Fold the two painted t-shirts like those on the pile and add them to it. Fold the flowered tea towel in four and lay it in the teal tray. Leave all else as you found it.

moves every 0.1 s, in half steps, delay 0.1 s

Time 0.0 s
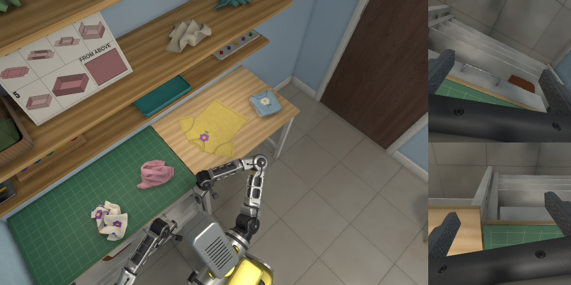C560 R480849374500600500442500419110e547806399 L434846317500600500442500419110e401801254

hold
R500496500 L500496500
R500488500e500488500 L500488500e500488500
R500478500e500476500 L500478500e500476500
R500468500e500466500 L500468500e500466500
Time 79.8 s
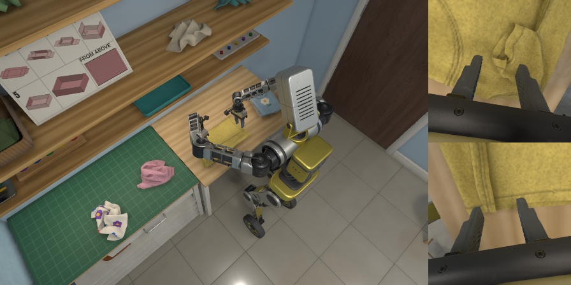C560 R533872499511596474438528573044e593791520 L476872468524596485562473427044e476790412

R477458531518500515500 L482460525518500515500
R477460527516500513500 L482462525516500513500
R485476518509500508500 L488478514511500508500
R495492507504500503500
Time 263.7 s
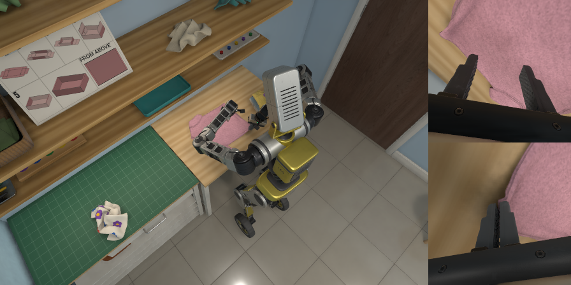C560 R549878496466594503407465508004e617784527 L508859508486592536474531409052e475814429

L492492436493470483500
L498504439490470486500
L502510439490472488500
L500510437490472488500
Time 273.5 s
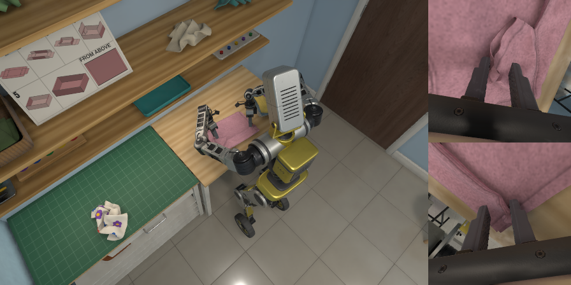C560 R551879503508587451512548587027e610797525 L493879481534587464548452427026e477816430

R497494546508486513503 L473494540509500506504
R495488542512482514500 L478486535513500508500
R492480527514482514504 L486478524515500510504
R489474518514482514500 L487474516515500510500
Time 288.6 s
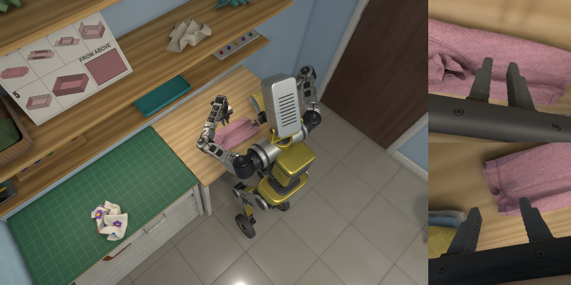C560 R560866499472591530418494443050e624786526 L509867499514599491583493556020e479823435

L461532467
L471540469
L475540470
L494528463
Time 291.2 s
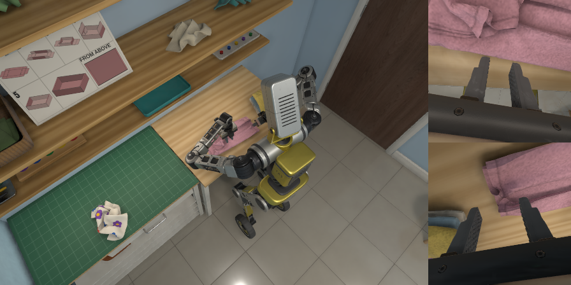C560 R560866499472591530418494443050e624786526 L515867470512599496583493556027e467825416

L543506574502500500511
L543504574504500501500
L545504574504500501512
L545506574504500501500
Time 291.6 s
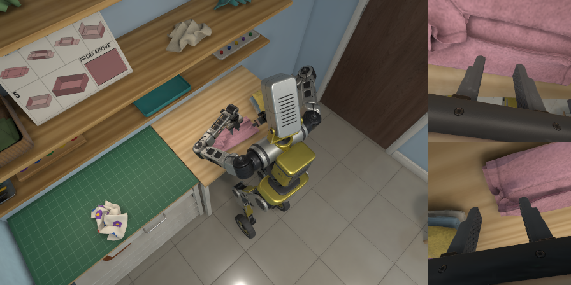C560 R560866499472591530418494443050e624786526 L525868486511599497583493555038e476825431

L543506574504500501504
L543506574504500501500
L542506576504500501504
L542506576504500501500
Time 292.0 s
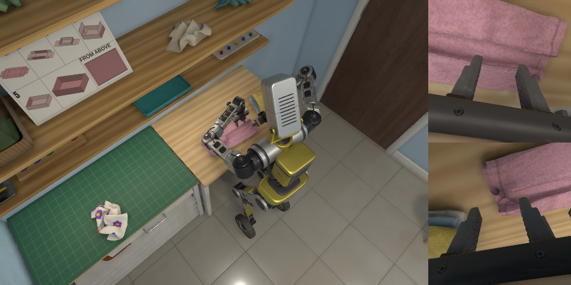C560 R560866499472591530418494443050e624786526 L534869502511599498583492555044e489823443

L541504570
L525502543
hold
L498500502
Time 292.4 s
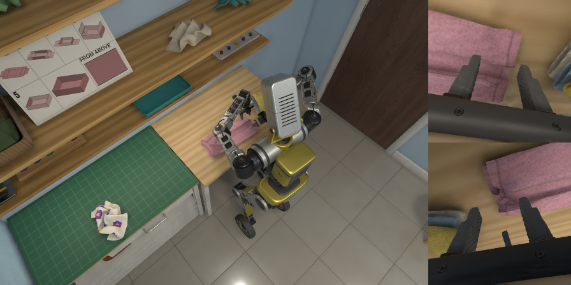C560 R560866499472591530418494443050e624786526 L543870516510599499583492555048e503818452

L498500500502500500500
hold
hold
R499518504 L511514508499500506500
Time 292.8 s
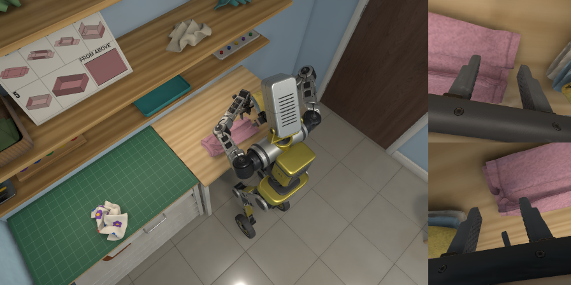C560 R560866499472591530418494443050e624786526 L542870516510599500583491555048e502819452

R501538508500502500496e502534502 L520526513500500510497
R502548511500502498500e498542502 L524530516500500512500
R500546510 L520530513500500512500
R499538506e502536498 L515532508501500508500
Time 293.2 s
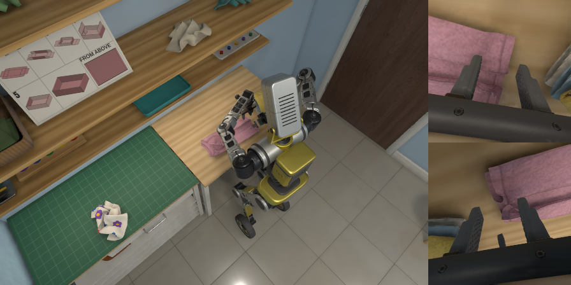C560 R561873500473591531418495444046e624791527 L546875518504600500583497555045e509818455

R502532502e509542495 L505534505
R502532500 L500536502
R502530500502500500491 L500534500500500500491
R496518497 L498520498
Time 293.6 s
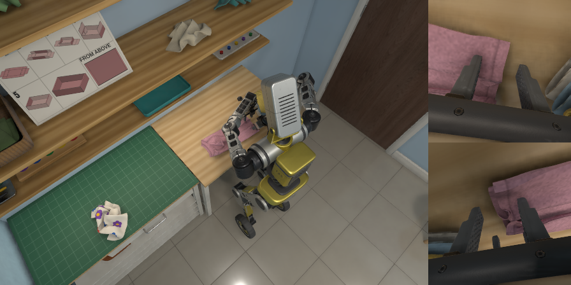C560 R561880501474591531418495444046e625799526 L548881519500600500583500555045e515820455

R493506495500500500484 L495508495500500500491
R493502495 L491508494
R493502495500500500490 L491508494500500500490
R491502494 L489508492
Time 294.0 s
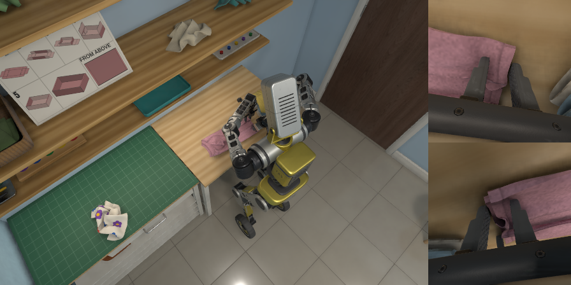C560 R560883500473591531418495444028e623801526 L547884519500600500584500555027e515821455

R491502494498500500491 L489508492500500498491
R491502494 L487508492
R491504494500500500495 L489508494
R491504494 L487508494
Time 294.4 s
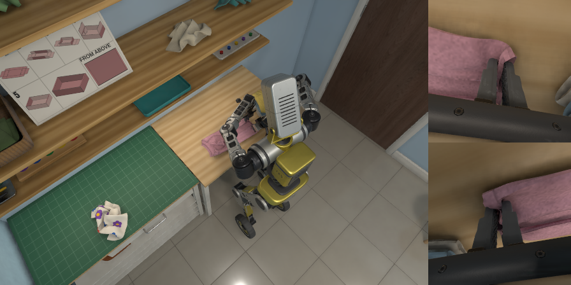C560 R558883499473591531417495444009e620801526 L545884518501600500584499555008e512821454

R491504494 L487508494
L491508494
hold
hold
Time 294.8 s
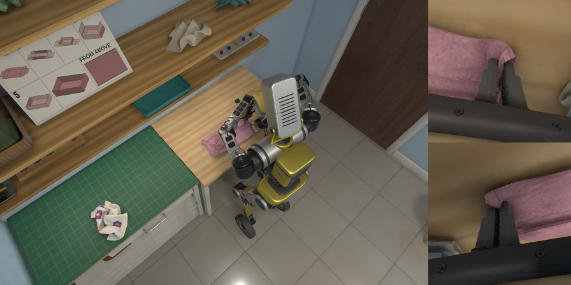C560 R556883498473591532417495444003e618802526 L544884517501600500584499555008e510822453

R494482497498498502500 L491484494498500500500
R489462492495496503500 L485460492496500499500
R487450492495496505490 L485446492496500497495
R487450492497498506500 L487444492496500497500
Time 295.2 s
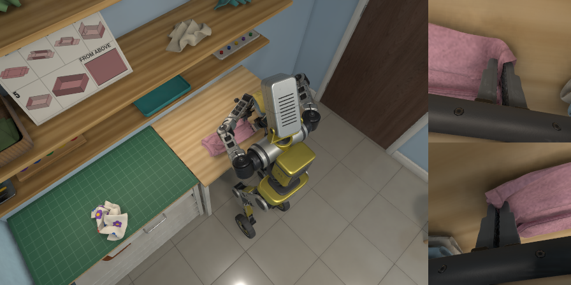C560 R555879498472591530418493443003e619800527 L542880516501600499584500555008e507820453

R480452487 L480448487498500498500
R473454481 L473452481501500496500
R467454478 L467456478
R467454478e456468499 L467454480503500496500e457496481
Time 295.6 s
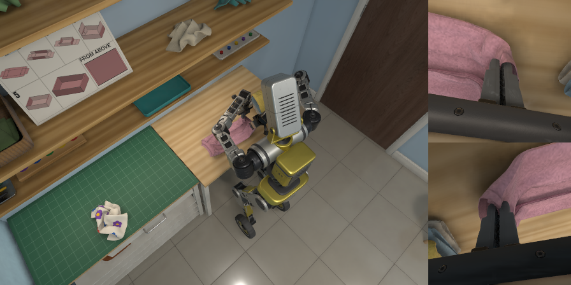C560 R551868495469591528419491442003e616795527 L538868513503600498584498555003e499817452

R469456481 L469454479503500496500
R465458478 L467458476501500496500
R459464475500500498500 L461466475503500494500
R454472470501502496500 L456474473503500492500
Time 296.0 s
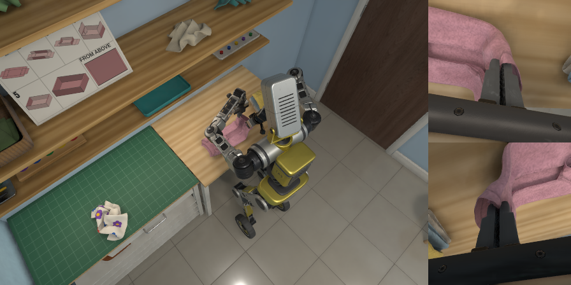C560 R544859490469591528419491442003e607788526 L531858508506600500584495555003e490815448

R453478468503502496500 L453478468504500490500
R452478470 L453478468505500493500
R452478470502502498500 L453478468505498493500
R453480468503502496500 L452480470503498492500
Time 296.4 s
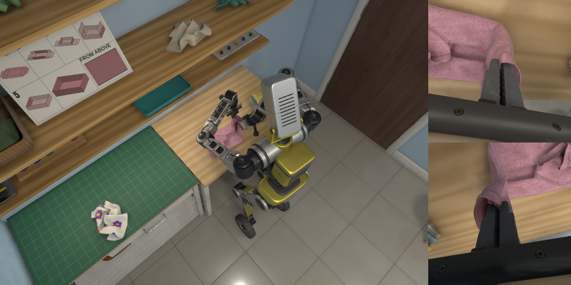C560 R533853483472591530418493443003e592785522 L520853502512599504583488554003e479816439

R451492468503502496500 L451492468503500492500
R449504467503502496500 L451504468505500493500
R449510467 L451510468506500491500
R449510467502500498500 L449512467504500490500
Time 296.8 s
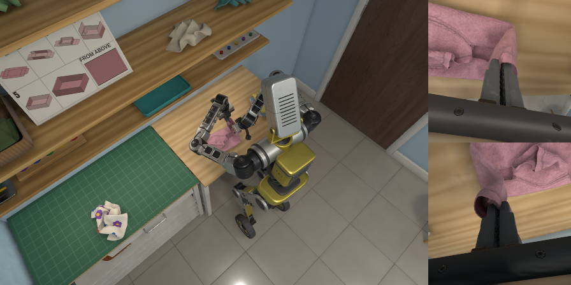C560 R523851476475591532417497444003e578785516 L510851495517598508582482555003e470817428

R451510466503502496500 L449510467505500493500
R451510466 L451512466505500493500
R454518470502500498500 L454518470505500493500
R459528475502500498500 L460528473503500494500
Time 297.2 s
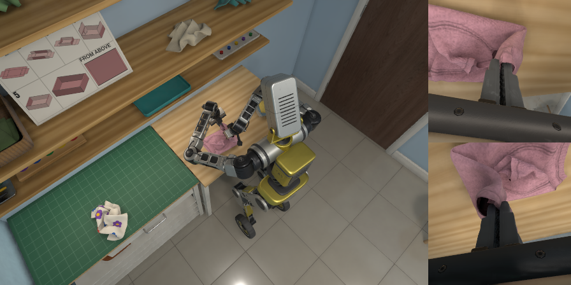C560 R513853470478591534416500445003e566787507 L500853488522597511581475554003e463819415

R461532475502502498500 L461532475503500494500
R461532475 L461532475505500493500
R462532474500500498500 L461532475505500493500
R463532476500500498500 L463534476503500494500
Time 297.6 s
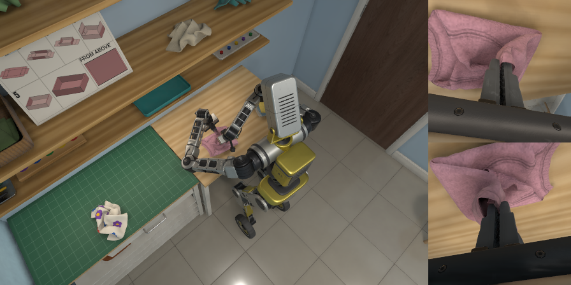C560 R503860464480591536416502446003e558791498 L490860482528595514579469553003e461822404

R467540478 L467540478503498492500
R471546481 L469546481505498493500
R471550481 L471550481505500493500
R473546481e487540467 L473548481505500493500
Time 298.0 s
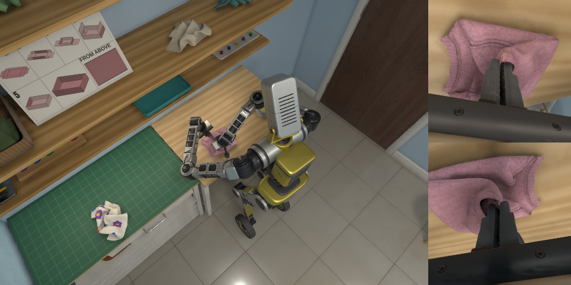C560 R496868459481591536416503446003e553797490 L483868477533593517577463552003e460824396

R484528489e491532478 L484530489
R496510497
R502500500500500500500
hold
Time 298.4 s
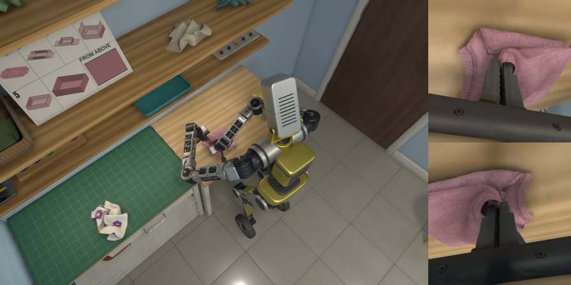C560 R492875456480591536416503446003e551803486 L479875474536591520576459551003e461826391

hold
hold
R492504497497498506500 L494502497498500502500
R487506494492494511510 L489504492497500506510
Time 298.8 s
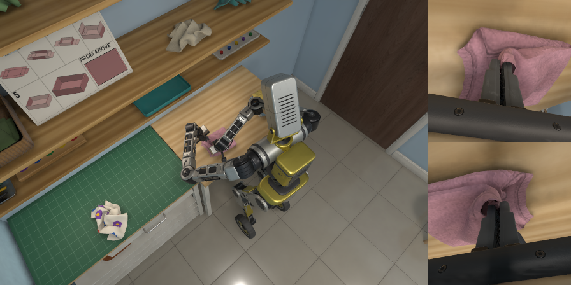C560 R492875456481591536416503446003e551803486 L479875474536591519576460551003e461826392

R489504492492494511500 L487504492497500508500
R489502492495496507520 L489504492497500506514
R489502492497498506500 L491502492497500504500
R487502492497498506500 L487502492497500504500
